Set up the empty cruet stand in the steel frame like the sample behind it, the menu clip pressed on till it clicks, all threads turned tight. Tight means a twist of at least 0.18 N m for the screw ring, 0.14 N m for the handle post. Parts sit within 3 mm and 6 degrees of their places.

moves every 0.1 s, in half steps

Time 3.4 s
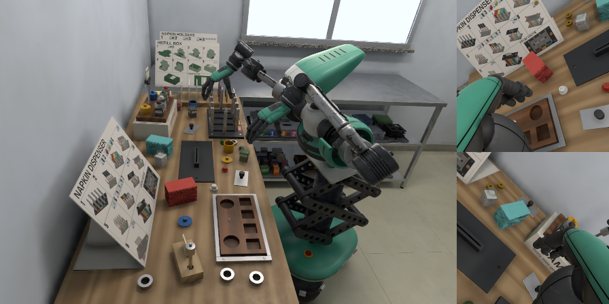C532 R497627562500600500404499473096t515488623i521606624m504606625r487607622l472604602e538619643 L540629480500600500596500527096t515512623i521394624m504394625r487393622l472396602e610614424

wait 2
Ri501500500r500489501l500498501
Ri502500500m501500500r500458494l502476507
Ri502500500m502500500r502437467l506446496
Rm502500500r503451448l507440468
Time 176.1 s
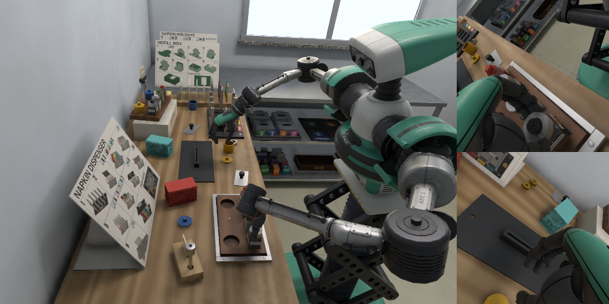C532 R503658522499600499400499492030t515524624i524569626m506569625r490540566l478539559e593596578 L532666405500600500465500406031t516476625i524430625m506430625r490457556l478458551e583596336

L500500502500612500500e416500564
L500500502500612500500
L500498500498612500500e431492568
L502500500498610500500e442486564
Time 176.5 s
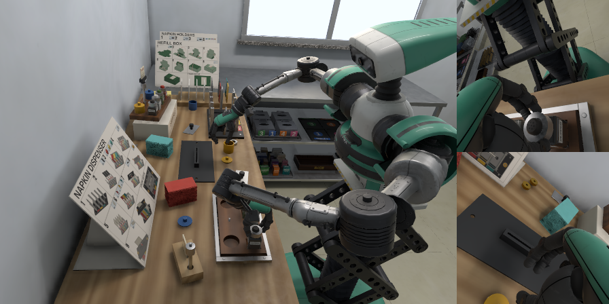C532 R503658522499600499400499492030t515524624i524569626m506569625r490540566l478539559e593596578 L531667405500600501409500459031t516476625i524430625m506430625r490457556l478458551e568595348

L502498500498610500500
L502498500498612500500e461488554
L500500500496602501500t500486497i499507499m500507498
L500498500496566501500t500496499i500502499m500502499
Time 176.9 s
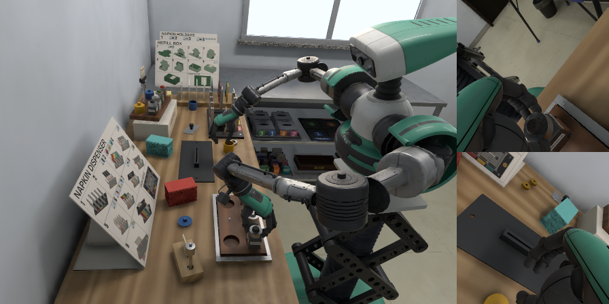C532 R503658522499600499400499492030t515524624i524569626m506569625r490540566l478539559e593595578 L531666405500600502403500525031t516476625i524430625m506430625r490457556l478458551e560593359

Lt500501500i500499500m500499500
L502500498498506500500t500501500i500499500m500499500
L500500498498492500500t500501500i500498500m500498500
L500500500500452500500t500502500i500497500m500498500e508500487
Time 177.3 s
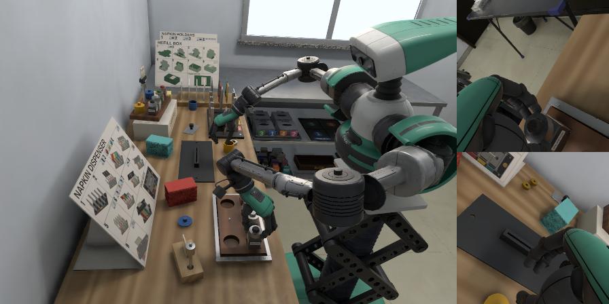C532 R503658522499600499400499492030t515524624i524569626m506569625r490540566l478539559e593595578 L531666405501600500409500542036t516479625i524428625m506428625r490457556l478458551e560593360

L500500500500410500500t500507500i500494500m500494500r500501502l500501501
L500500498500390500500t499507500r500502504l501502503
L502500498500388500500r500503505l501503504e543510444
L500498498500388500500t499501500r500501506l501501505
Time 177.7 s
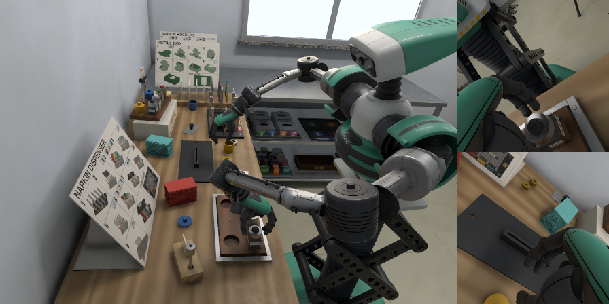C532 R503658522499600499400499492030t515524624i524569626m506569625r490540566l478539559e593595578 L531667405500600500403500475048t516485625i524422625m506422625r490459560l479461554e565595352

L500498500502388500500r500500504e558500438
L502498500502388500500r500499503l500500503
L502498498502388500500r500500502
L502498498502388500500l500500502e585494440
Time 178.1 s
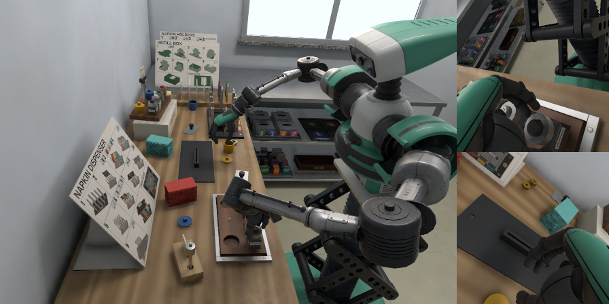C532 R503658522499600499400499492030t515524624i524569626m506569625r490540566l478539559e593596578 L532667405500600499441499419048t515485625i524422625m506422625r490459564l479461558e579595339

L500498498500388500500r500501501
L500498500500392500500r500501501
L502500500500398502500
L500502500500408502500
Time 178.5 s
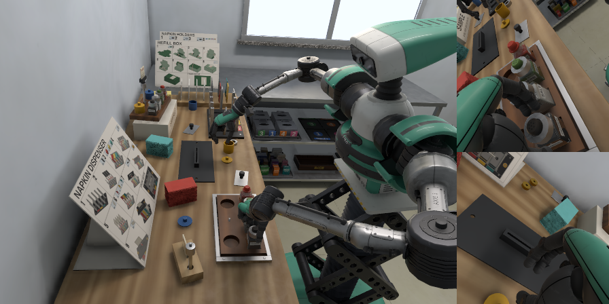C532 R503658522499600499400499492030t515524624i524569626m506569625r490540566l478539559e593595578 L532667405501600498523498403048t515485625i524422625m507422625r490460566l478461560e594593330

L500500502500416502500e540488484
L500498502500422500500
L503498504502422500500e523518493
L503498504500420500500e514534496
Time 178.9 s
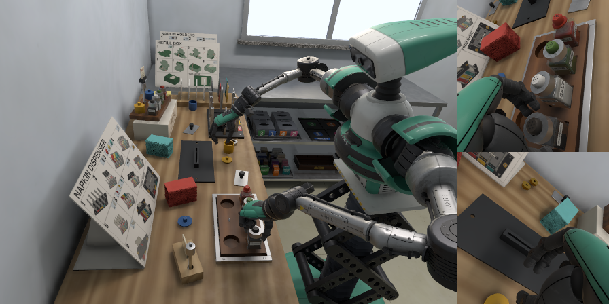C532 R503658522499600499400499492030t515524624i524569626m506569625r490540566l478539559e593596578 L532667405501600499567498426048t515485625i524422625m506422625r490460566l479461560e601593328

L502500500500414500500e502544502
L498498500498404502500
L498500500498394502500
L496498503498388502500
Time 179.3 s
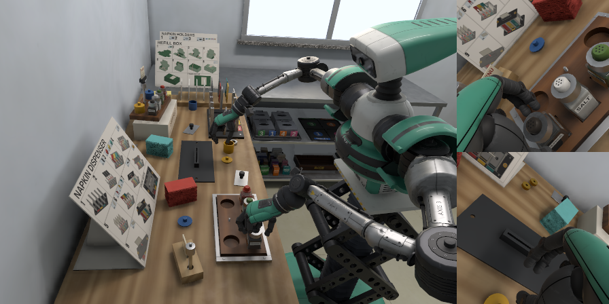C532 R503658522499600499400499492030t515524624i524569626m506569625r490540566l478539559e593596578 L532666405501600500600499491048t515485625i524422625m506422625r490460566l479461560e596601330

L498500502500388500500t500499499e404532551
L498500500498388498500t500494499i499502500m500503499l500500499
L500500500498388498500t500498500i500501500m500501500l501500500e405534574
L502500502497388496500t500497500i500502500m500502500e414526576
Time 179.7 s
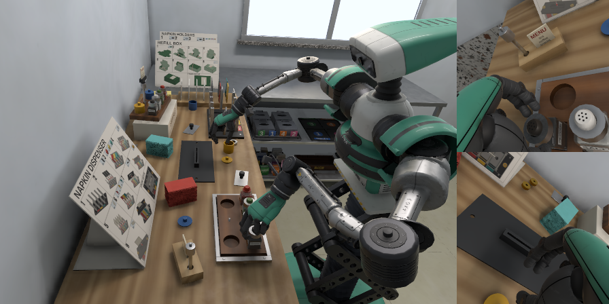C532 R503658522499600499400499492030t515524624i524569626m506569625r490540566l478539559e593596578 L531666405500600501576499565043t515481624i524423625m506424625r490460566l479461559e578607341

L502500502497406496500t500491498i500505499m500505499r500499498l500500499e430504564
L502498500496446499500t500499500i500501500m500501500r500500501l500501500
Lt500502500r500500501l500500501
Lt500505501i500499501l500500501
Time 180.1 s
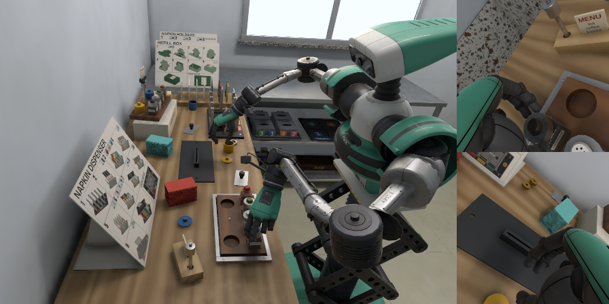C532 R503658522499600499400499492030t515524624i524569626m506569625r490540566l478539559e593596578 L531666405500600500542500591039t515479624i524425625m506425625r490460566l479461559e569608349

L502500500500500498500
Lt500501500
hold
hold
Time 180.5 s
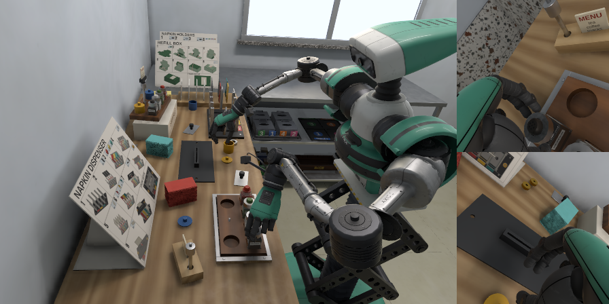C532 R503658522499600499400499492030t515524624i524569626m506569625r490540566l478539559e593596578 L531666405501600500542500591042t515482624i524425626m506425625r490460566l479461560e569608350

L500500500500502500500t500495500i500506500m500504500e498490500
L500502498500504500500m500505500e498484498
Li500507499m500505500e496482501
Lt500501500i500501499m500505500
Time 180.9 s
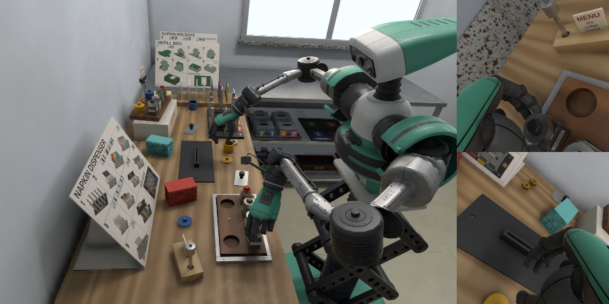C532 R503658522499600499400499492030t515524624i524569626m506569625r490540566l478539559e593596578 L531667405501600500543500590034t515479624i524430626m506429625r490460566l479461560e569606349

Lt500494499i499505499m500503499
L502500502500506500500t502477494i498512497m500509497r500500497l500500498e498486500
L502500500500538500500t503464487i498518495m499514494l501500497e510460483
L500500500500576500500t503471491i498515496m499512495r500500497
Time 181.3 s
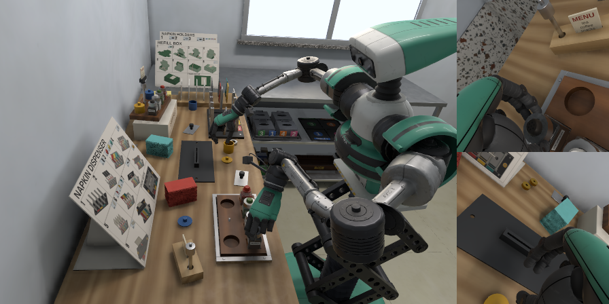C532 R503658522499600499400499492030t515524624i524569626m506569625r490540566l478539559e593596578 L531667405501600500552500585031t515477624i524431625m506431625r490460564l479461558e569602348

L500500498500596500500t502473492r500500497l501499497
L502500498502602500500t503469490i498517495m500513495r500500497
L502500498502604500500t503465487i498519494m500515494r500500497l500500498
L502500498502604500500t504462484i497521493m500517493r500500497l500500498
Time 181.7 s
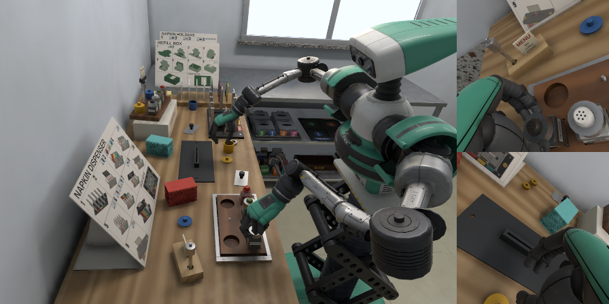C532 R503658522499600499400499492030t515524624i524569626m506569625r490540566l478539559e593596578 L531667405502600500595498531030t516476624i524431625m506431624r490460561l479460555e584597335

L502500498502604500500l500500498e593482453
L502500498502604502500r500499497l500499498
L502500498502596502500t503463485l500499498
L502500498502588500500
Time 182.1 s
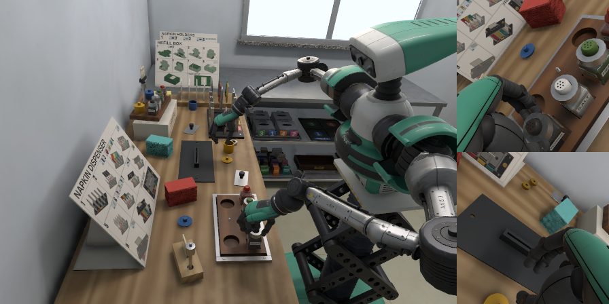C532 R503658522499600499400499492030t515524624i524569626m506569625r490540566l478539559e593596578 L532667405502600499592498461030t516476624i523431625m506431624r490459557l479459552e599594328

L500500498502582500500r499499499l500499499
L498500498502578500500e492486503
L498502498502576500500
L498502498502580498500i498521493r500498499
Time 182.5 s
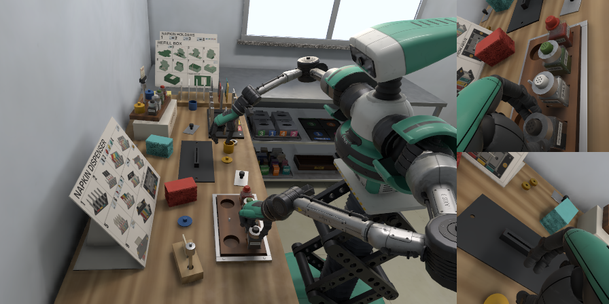C532 R503658522499600499400499492030t515524624i524569626m506569625r490540566l478539559e593595578 L532667405501600499557498418030t516476624i523431625m506431624r490458556l478459551e599592328

L500502498502584498500
L500502498502590500500e448502521
L500502500502596500500
L498502500502590498500
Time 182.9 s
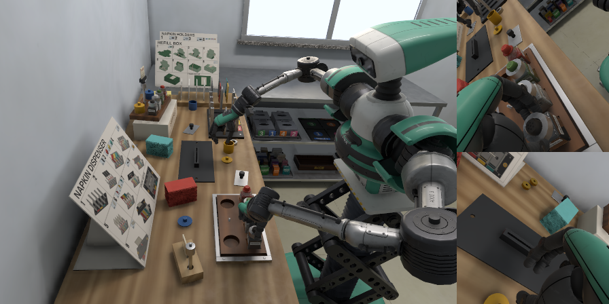C532 R503658522499600499400499492030t515524624i524569626m506569625r490540566l478539559e593596578 L532667405501600499497499400030t516476624i524431625m506431624r490457556l478458551e589592332

L500502500502570498500
L500502500502550498500
L500502500500542498500
L500502500500540498500e469500522
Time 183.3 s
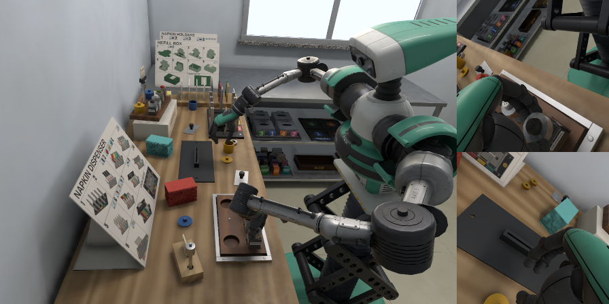C532 R503658522499600499400499492030t515524624i524569626m506569625r490540566l478539559e593596578 L531667405501600500457500410030t516476624i524431625m506431624r490457556l478458551e580594338

L500502500500540498500
L500502500500540498500
L500502500500540500500
L500502500500540500500
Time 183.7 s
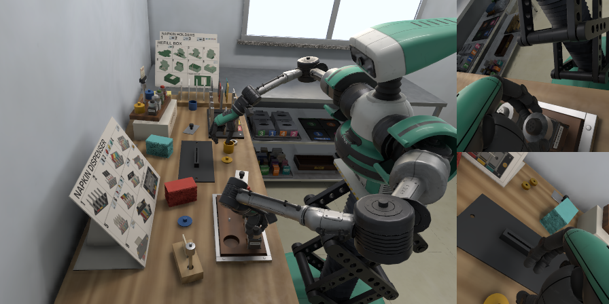C532 R503658522499600499400499492030t515524624i524569626m506569625r490540566l478539559e593596578 L531667405502600499437501423030t516476624i524431625m506431624r490457556l478458551e574595342

L500502500500540498500t502463484e471498526
L500502500500540498500
L500502500500540500500
L502502500500536500500
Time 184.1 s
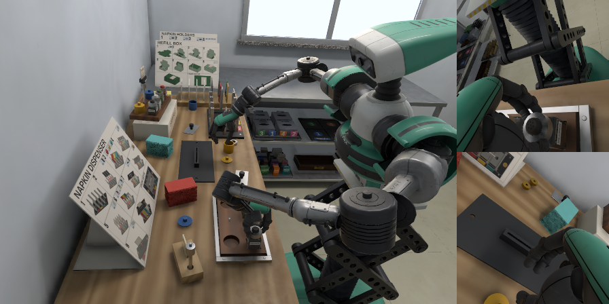C532 R503658522499600499400499492030t515524624i524569626m506569625r490540566l478539559e593596578 L531667405501600499416501446030t516476624i524431625m506431624r490457556l478458551e569594347

L502502500500526498500
L500502500500518498500
L502502498500514498500
L500500500500498500500t498463485
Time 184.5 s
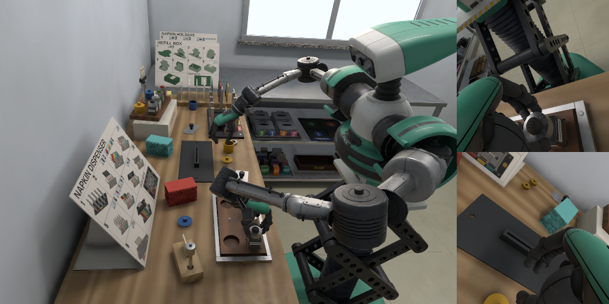C532 R503658522499600499400499492030t515524624i524569626m506569625r490540566l478539559e593596578 L531667405502600499410501457030t518476624i524430625m506431624r490457556l478458551e567595350

hold
hold
hold
hold
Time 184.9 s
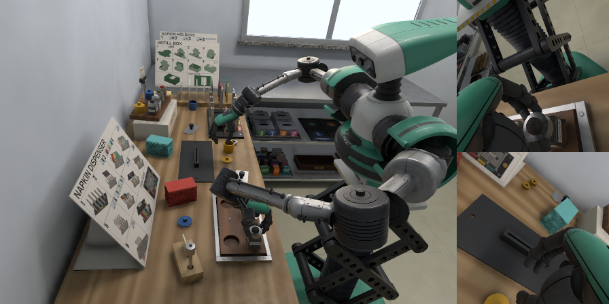C532 R503658522499600499400499492030t515524624i524569626m506569625r490540566l478539559e593596578 L531667405501600499411501455030t517476624i524430625m506431624r490457556l478458551e567595349

L502500500500506500500
L502500500500512500500
L500500500500516500500
L500500500500496500500t497463485m500516494
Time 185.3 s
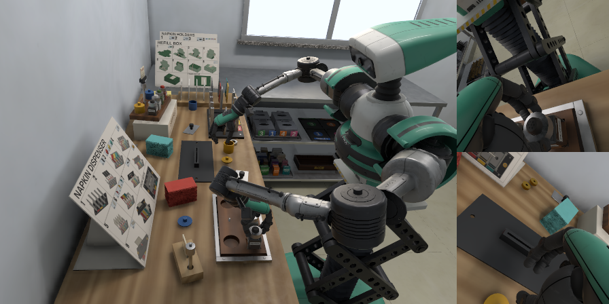C532 R503658522499600499400499492030t515524624i524569626m506569625r490540566l478539559e593596578 L531667405501600499408501461030t518476624i524430625m506431624r490457556l478458551e567595350

hold
hold
hold
hold
L500500500500504500500t498475492i498514496m500511496
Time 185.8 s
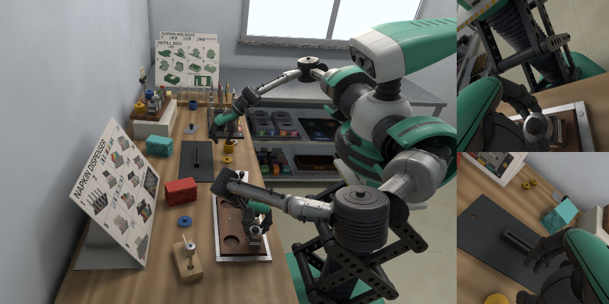C532 R503658522499600499400499492030t515524624i524569626m506569625r490540566l478539559e593596578 L531667405501600499410501456030t516476624i524430625m506431625r490457556l478458551e567595349

Lt499494499i500503499m500503499
L500500500500504500500t500501500i500499500m500499500
Lt500501500i500499500m500499500
L500500500t499501500i500499500m500498500
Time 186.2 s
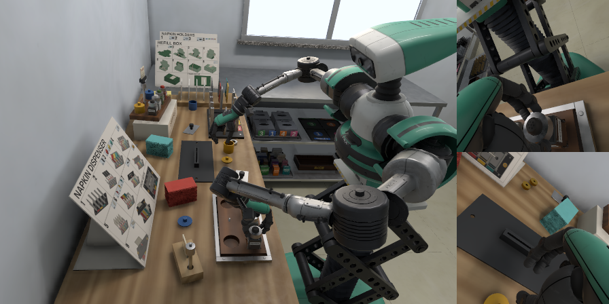C532 R503658522499600499400499492030t515524624i524569626m506569625r490540566l478539559e593596578 L531667405501600499409501457034t517478624i524428625m505429625r490457556l478458551e567595349

Lt499502500i500498500m500498500
Lt499507500i500494500m500493500r500501502l500501501
L500498500t499508500i500493500m501492500r500503503l500501504
R500490500 L500488500500498500500t499505500i500496500m501495500r500501505l500501503
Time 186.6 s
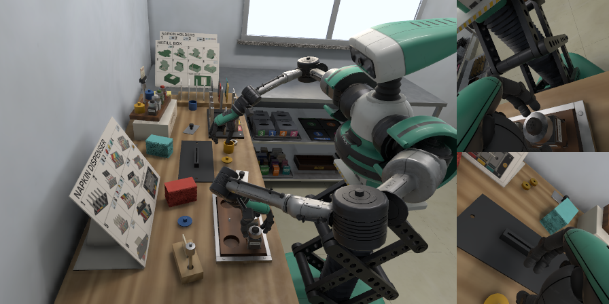C532 R503658522499600499400499492030t515524624i524569626m506569625r490540566l478539559e593596578 L531667405501600499409501458048t516485624i524422625m506421625r490459558l478460554e567595349

R500476500 L502472500500496500500t499501500m501499500r500501503l501501505
R500450500 L502450500r500500502
R502426500 L500432498r500500502l501501504e509470491
R502416500 L500438498r500500502e505470495
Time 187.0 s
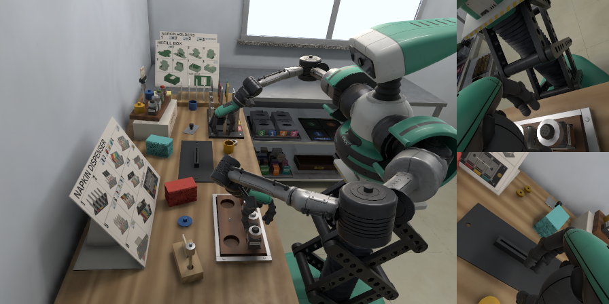C532 R503646522499600499400499492030t515524624i524569626m506569625r490540566l478539559e594595579 L531656405501600499410500456049t515485624i524422625m506421625r490459562l479461558e568592348

R500422500 L500458500r500500502
R500440500 L500478500r500500502
R500462500 Lr500500502
R500482500 Lr500500502
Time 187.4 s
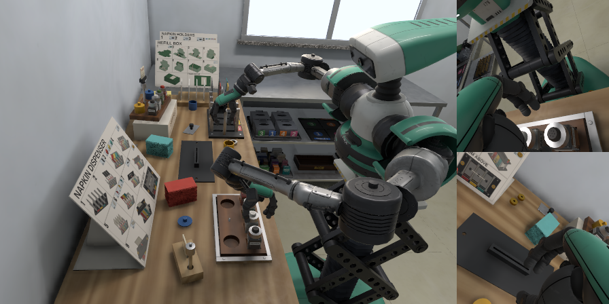C532 R503636522499600499400499492030t515524624i524569626m506569625r490540566l478539559e595593579 L531652405501600499410501456049t515485624i524422625m506421625r490459565l479461559e569589348

hold
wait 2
B500499500
B499494500
B498485500
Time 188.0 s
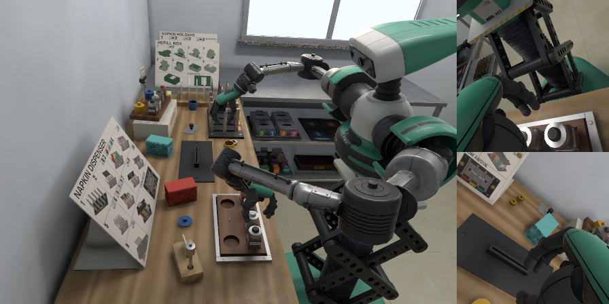C532 R503635523499600500400499492030t515524624i524569626m506569625r490540566l478539559e594593580 L531652405501600499410501456049t515485624i524422625m506421625r490459565l479461559e569589348

R501500504 B497475500
B497467500
L501498508 B496460499
R501500504500500500500 B495454499
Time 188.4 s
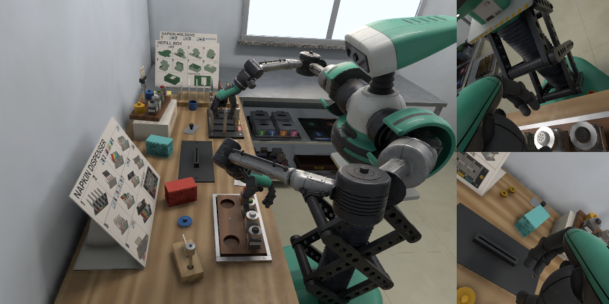C532 R504635536499600499400499492030t515524624i524569626m506569625r490540566l478539559e595593593 L531652419501600499410501456049t515485624i524422625m506421625r490459565l479461559e569589361

R500500500 B494449500
B494446500
B494444499
B494444499
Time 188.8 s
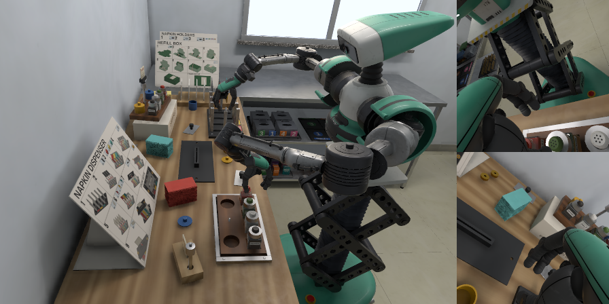C532 R504635558499600500400499492030t515524624i524569626m506569625r490540566l478539559e595593614 L532652441501600499410501456049t515485624i524422625m506421625r490459565l479461559e569589383

B495445500
B495448500
B495453499
B495460499
